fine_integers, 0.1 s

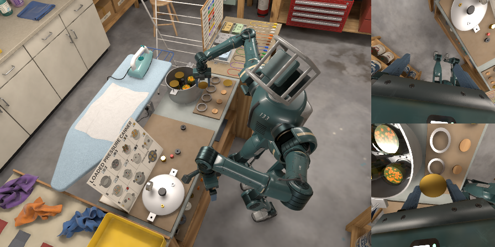R 264 -496 166, 0 1 -100, -96 28 0, 64. L 440 288 423, 0 0 -100, 0 -100 0, 110. Base. Camera 527 724 1409, -5 -61 -79, -97 23 -11
26410,-49592,16574,-18814,25048,82,6432,44020,28826,42256,31378,11,-75,11000,0,0,0

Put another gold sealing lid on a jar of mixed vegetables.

28171,-54579,18074,-15910,27106,-24,6028,44017,28828,42235,31380,12,-82,11000,0,-1,4
